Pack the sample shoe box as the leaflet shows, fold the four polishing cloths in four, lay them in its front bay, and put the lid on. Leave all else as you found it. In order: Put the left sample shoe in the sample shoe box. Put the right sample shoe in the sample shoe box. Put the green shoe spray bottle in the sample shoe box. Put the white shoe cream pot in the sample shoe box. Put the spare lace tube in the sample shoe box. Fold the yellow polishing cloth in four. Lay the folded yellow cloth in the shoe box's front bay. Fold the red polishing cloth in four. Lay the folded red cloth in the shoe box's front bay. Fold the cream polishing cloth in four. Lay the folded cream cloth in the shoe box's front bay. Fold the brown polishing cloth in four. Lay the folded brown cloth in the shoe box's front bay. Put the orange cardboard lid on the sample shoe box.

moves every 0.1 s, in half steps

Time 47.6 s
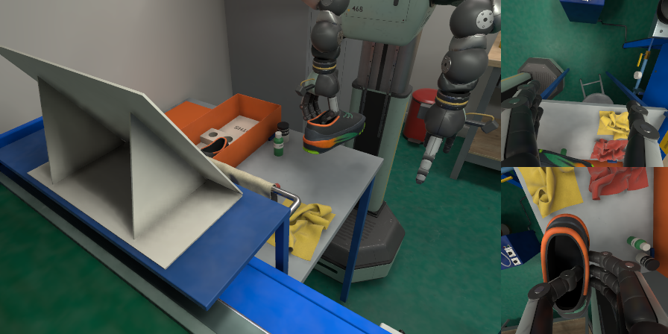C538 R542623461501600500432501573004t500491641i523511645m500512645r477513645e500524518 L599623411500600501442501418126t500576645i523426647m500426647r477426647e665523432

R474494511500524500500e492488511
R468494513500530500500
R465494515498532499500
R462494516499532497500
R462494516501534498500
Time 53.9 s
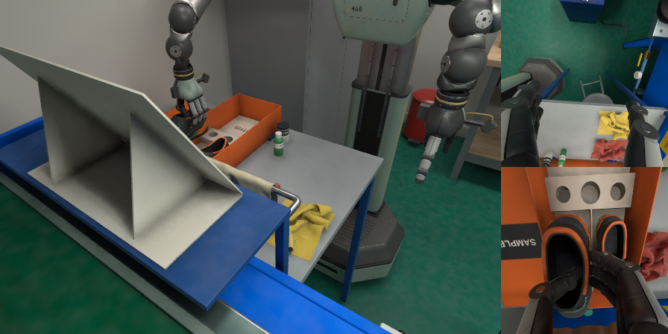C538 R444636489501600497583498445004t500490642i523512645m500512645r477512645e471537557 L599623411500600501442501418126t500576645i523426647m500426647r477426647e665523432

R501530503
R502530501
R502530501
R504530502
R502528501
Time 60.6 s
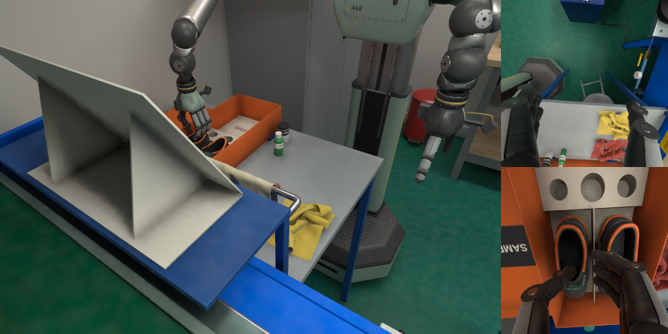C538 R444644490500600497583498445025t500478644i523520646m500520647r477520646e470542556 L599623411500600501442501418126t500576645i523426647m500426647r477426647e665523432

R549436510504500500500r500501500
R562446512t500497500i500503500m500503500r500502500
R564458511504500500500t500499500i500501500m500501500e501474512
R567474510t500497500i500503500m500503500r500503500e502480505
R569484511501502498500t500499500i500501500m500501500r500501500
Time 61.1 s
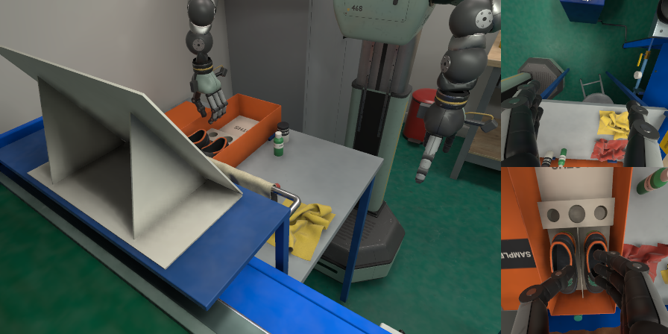C538 R460632492500600500583500445030t500476645i523523646m500523647r477523647e470534562 L599623411500600501442501418126t500576645i523426647m500426647r477426647e665523432

R570488512t500496500i500504500m500504500r500504500
R576488510500502500500t500499500i500501500m500501500r500501500e505482496
R579492509t500496500i500504500m500504500r500504500e506476492
R584492512t500499500i500501500m500501500r500501500e506486489
R584494512501502498500t500496500i500504500m500504500r500504500e505496487
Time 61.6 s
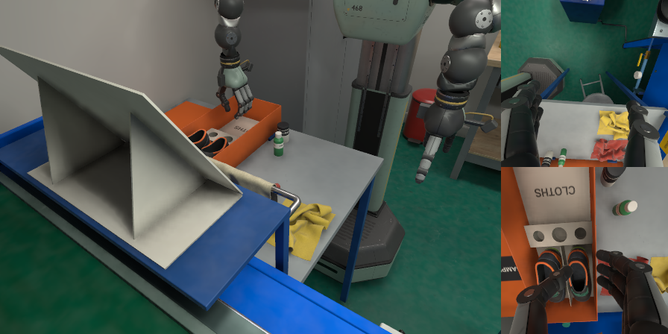C538 R481629495499600500582500443037t500472645i523527647m500527647r477526647e470531563 L599623411500600501442501418126t500576645i523426647m500426647r477426647e665523432

R582494511t500499500i500501500m500501500r500501500e506494485
R579494509t500496500i500504500m500504500r500504500e506498480
R577494508t500499500i500501500m500501500r500501500e505502478
R572498508500502500500t500496500i500504500m500504500r500504500e508500472
R566500507t500499500i500501500m500501500r500501500e511490470
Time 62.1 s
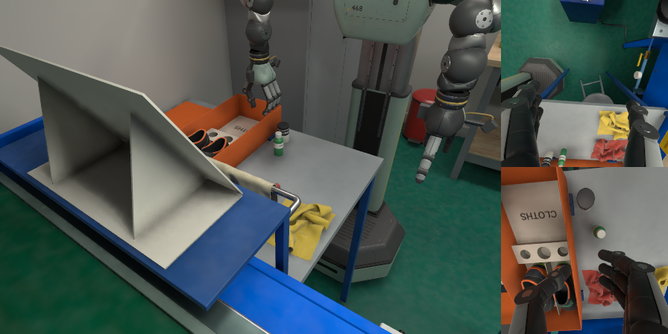C538 R502628497500600500582500442043t500469645i523530647m500530647r477530647e472530559 L599623411500600501442501418126t500576645i523426647m500426647r477426647e665523432

R558510505t500496500i500504500m500504500r500504500e512494468
R546526506t500499500i500501500m500501500r500501500e509508469
R533532506t500496500i500503500m500503500r500503500
R523530503
R512520502
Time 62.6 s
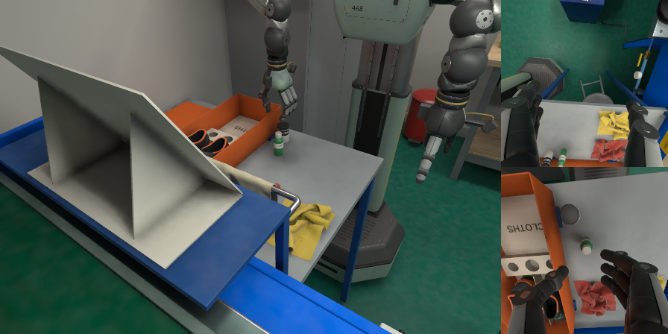C538 R514634497500600500581500442050t500466645i523533647m500533647r477533647e474531551 L599623411500600501442501418126t500576645i523426647m500426647r477426647e665523432

R505508503
hold
hold
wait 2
R499498502
hold
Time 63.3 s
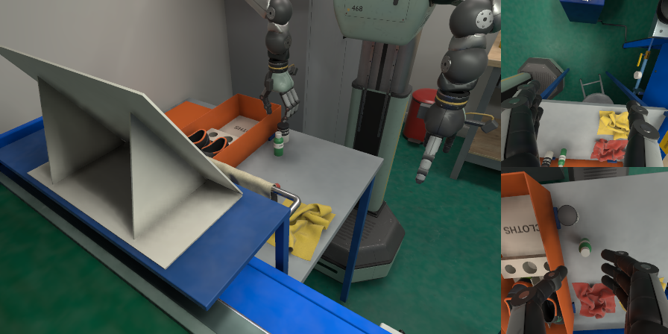C538 R514636497500600500581500442052t500464645i523534647m500534647r477534647e474532551 L599623411500600501442501418126t500576645i523426647m500426647r477426647e665523432

R498500504
hold
hold
R501506503t500501500i500499500m500499500r500499500
R502514501t500503500i500498500m500498500r500498500
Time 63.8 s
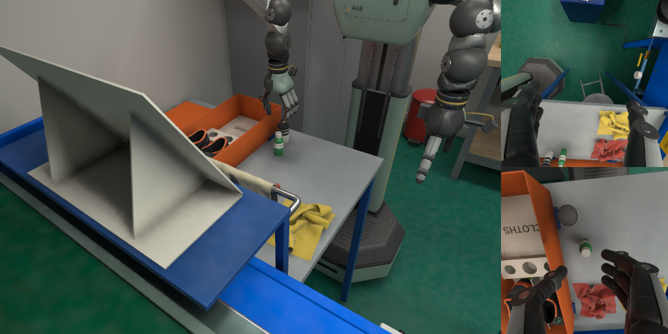C538 R514637498500600500581500442051t500465645i523533647m500534647r477533647e474532551 L599623411500600501442501418126t500576645i523426647m500426647r477426647e665523432

R500522500t500510498i500495499m500494499r500494499
R500528500t500502500i500497500m500497500r500497500
R500536500t500501500i500499500
R500540500t500507499i500495499m500496499r500496499
R501540503500500500500t500502501i500498500m500497500r500497500
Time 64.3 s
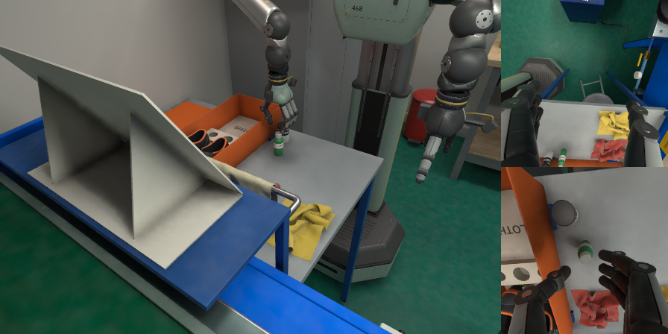C538 R514646497500600500581500442039t500472644i523528646m500528646r477528646e474538548 L599623411500600501442501418126t500576645i523426647m500426647r477426647e665523432

R501538503t500504500i500498500
R501536503t500512497i500494499m500493499r500493499e505518487
R501532503t500500501i500498500m500499500r500499500
R499526502t500502500m500498500r500498500
R499518502t500495502i500501501m500502501r500502501
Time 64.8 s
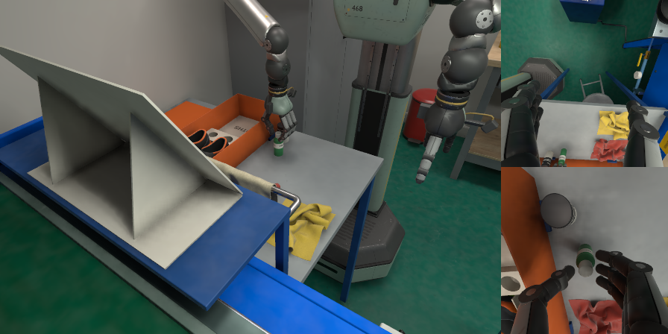C538 R514655497500600500581500442031t500476644i523525646m500525646r477525646e474543546 L599623411500600501442501418126t500576645i523426647m500426647r477426647e665523432

R501508503
hold
hold
Rt500504500i500497500m500496500r500497500
Rt500505500i500495500m500495500r500495500
Rt500505500m500495500r500495500
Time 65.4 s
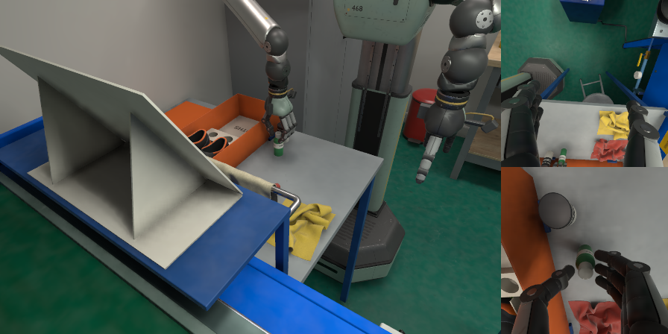C538 R514656497500600500581500442028t500477645i523523646m500522647r477523647e474544546 L599623411500600501442501418126t500576645i523426647m500426647r477426647e665523432

Rt500505500i500495500m500495500r500495500
Rt500504500i500495500m500495500r500495500
Rt500502500i500499500m500499500r500499500
Rt500506498i500498499m500497499r500497499
Rt500511496i500495498m500494498r500495498
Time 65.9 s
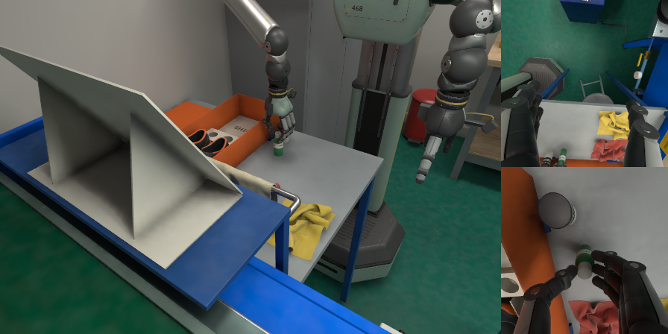C538 R514656497500600500581500442019t500482644i523518646m500519647r477518646e474544546 L599623411500600501442501418126t500576645i523426647m500426647r477426647e665523432

Rt500515494i500493498m500492497r500492497
Rt500510496i500495499r500495499
Rm500490497
Ri500498500m500487497r500499500
Rt500508498r500498500
Rt500508497m500487496
Rt500509497i500499500m500486496
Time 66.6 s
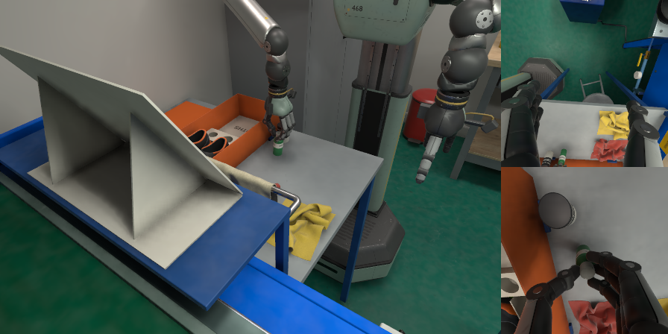C538 R514656497500600500581500442016t500486643i523511645m500520647r477510645e474544546 L599623411500600501442501418126t500576645i523426647m500426647r477426647e665523432

Rt500510497i500498500r500498500
Rt500510496
R501492503m500485495r500498499
R501476503500496500500
R501458503500494500500
R501442503500492500500
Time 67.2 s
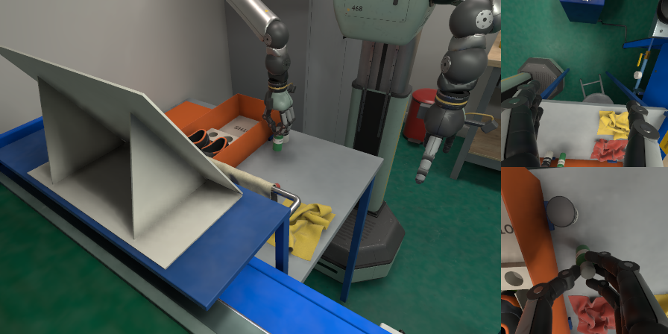C538 R514650497500600500583500444016t500487644i523510644m500520647r477508644e474541547 L599623411500600501442501418126t500576645i523426647m500426647r477426647e665523432

R501434503500486500500i500499499m500483494
R501436503500482500500
R497440501500478500500e505458507
R494446503502472501500
R489450503502470501500
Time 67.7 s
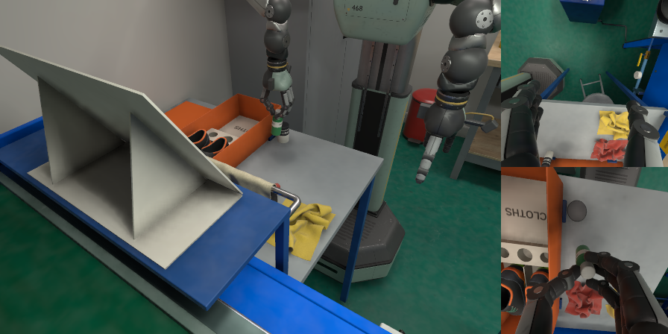C538 R513633497500600500593500463016t500487644i523509644m500520647r477508644e474530551 L599623411500600501442501418126t500576645i523426647m500426647r477426647e665523432

R487454504500470500500
R484458505500468500500
R482464504500468500500
R482472504500470500500
R482482504500470500500
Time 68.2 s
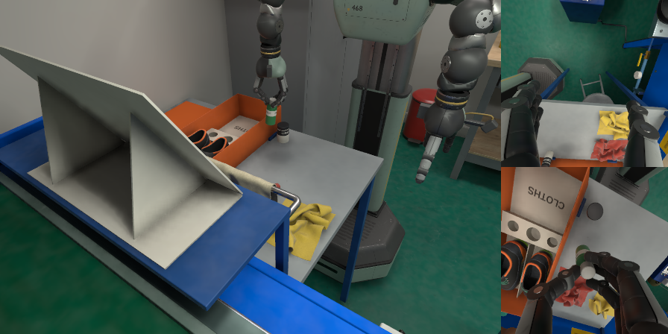C538 R508624498500600500600500492016t500487644i523509644m500520647r477508644e474524556 L599623411500600501442501418126t500576645i523426647m500426647r477426647e665523432

R479490505500470500500
R475494505502470501500e500492509
R471498508502470501500e499492511
R468500510500470500500e495496518
R463498510500468500500
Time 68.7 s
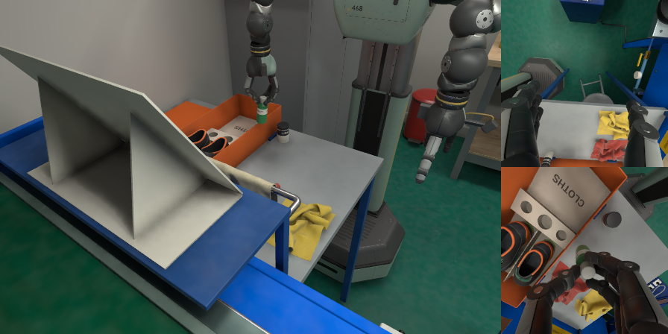C538 R500623499500600501598500521016t500487644i523509644m500520647r477508644e473523561 L599623411500600501442501418126t500576645i523426647m500426647r477426647e665523432

R462498512499468502500
R460500513499470502500
R460500513500470500500t500509497
R460498511500470500500
R460500511500470500500
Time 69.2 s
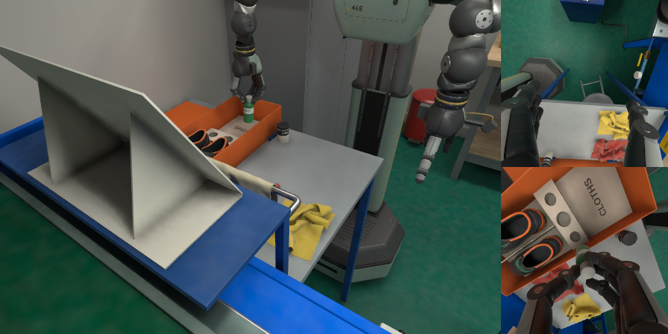C538 R489624502500600500587500549016t500486644i523509644m500520647r477508644e471523567 L599623411500600501442501418126t500576645i523426647m500426647r477426647e665523432

R465502511500468500500
R469500508499468502500
R474500507499468502500
R481500506500470500500m500482493e502494501
R488508505500474500500
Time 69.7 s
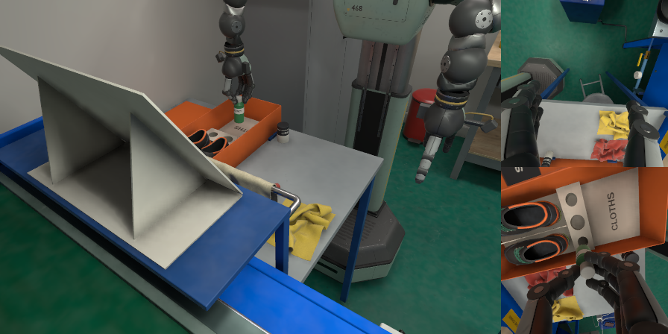C538 R481625503500600500569500572016t500486644i523509644m500520647r477508644e471523571 L599623411500600501442501418126t500576645i523426647m500426647r477426647e665523432

R495520502499478502500
R497540501500482500500
R497560501500488500500e492540480
R500566500500492500500e490548486
R502554501500494500500e493538487
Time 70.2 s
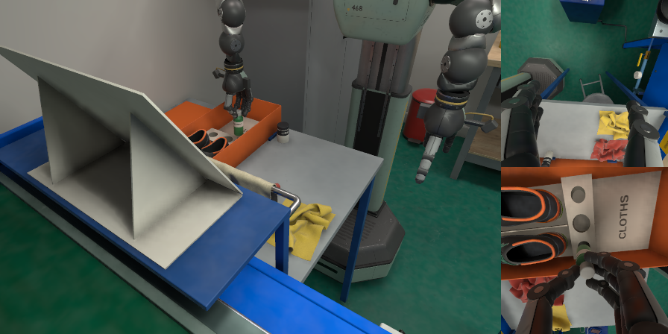C538 R481639503500600500559500581016t500486644i523509644m500520647r477508644e469530568 L599623411500600501442501418126t500576645i523426647m500426647r477426647e665523432

R501532503499496502500
hold
hold
hold
R502498501
hold
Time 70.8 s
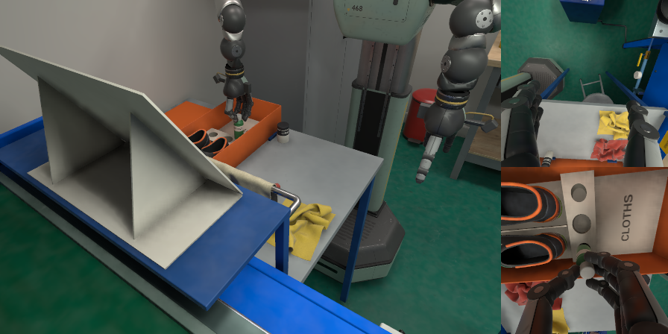C538 R481641503499600500558500581016t500486644i523509644m500520647r477508644e469533567 L599623411500600501442501418126t500576645i523426647m500426647r477426647e665523432

hold
R501506498503500495500
R500514496503500490500
R499516493503500490500
R498514495505500491500
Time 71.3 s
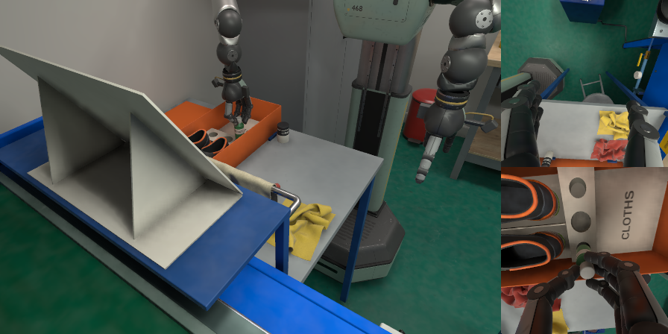C538 R480644502505600502558495581016t500486644i523509644m500520647r477508644e469535565 L599623411500600501442501418126t500576645i523426647m500426647r477426647e665523432

R501508498503500495500
R502502501
hold
hold
hold
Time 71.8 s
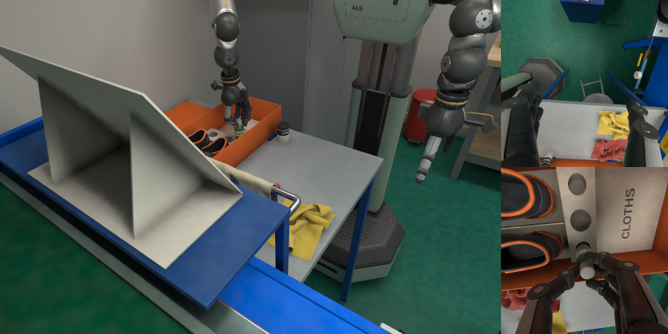C538 R480645501507600503558493581016t500486644i523509644m500520647r477508644e469535564 L599623411500600501442501418126t500576645i523426647m500426647r477426647e665523432

hold
R502500501
R502502501
R501502503
R501504503
R501506503
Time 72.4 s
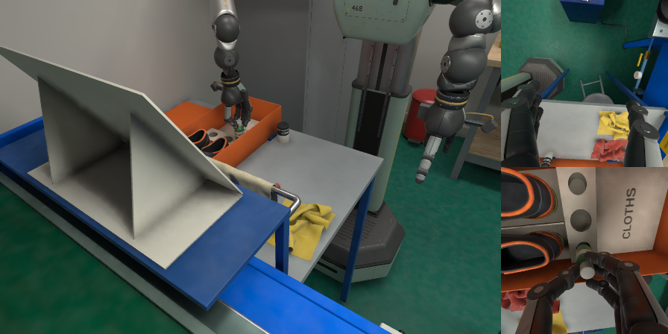C538 R480646501507600503558493581016t500486644i523509644m500520647r477508644e469536563 L599623411500600501442501418126t500576645i523426647m500426647r477426647e665523432

R501506503
R501506503
R502506501
R502506501
R501506503
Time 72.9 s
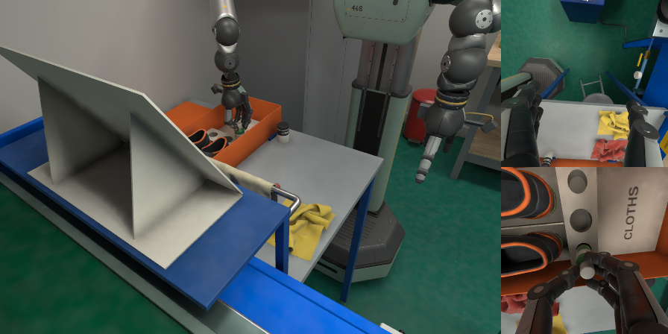C538 R480649501507600503558493581016t500486644i523509644m500520647r477508644e469537563 L599623411500600501442501418126t500576645i523426647m500426647r477426647e665523432

R501506503t500509497m500481492
R501506503
R501506503e498516499
R502506501e497522501
R501508503
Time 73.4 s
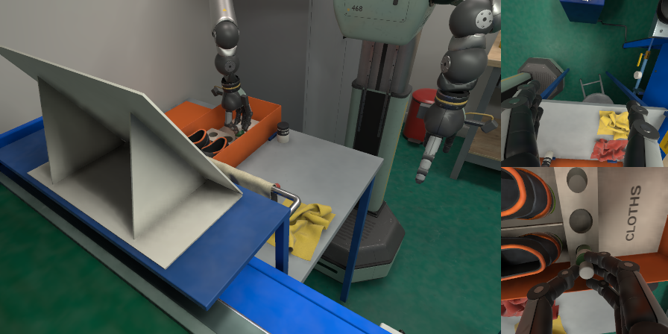C538 R480651501507600503558493581016t500485645i523509644m500519647r477508644e469540563 L599623411500600501442501418126t500576645i523426647m500426647r477426647e665523432

R501506503
R502506501
R502506501
R501506503
R501506503
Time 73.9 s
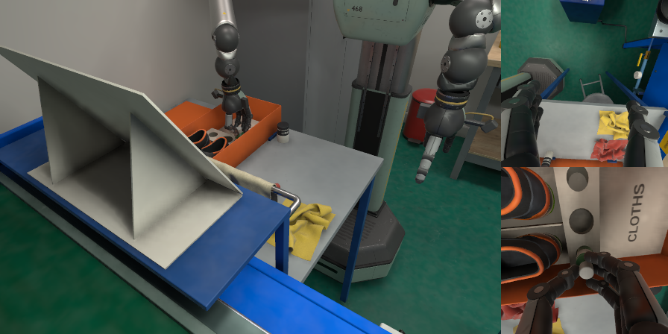C538 R480653501507600503558493581016t500485645i523509644m500519647r477508644e469542563 L599623411500600501442501418126t500576645i523426647m500426647r477426647e665523432

R501506503
R502506501
R502506501
R501506503
hold
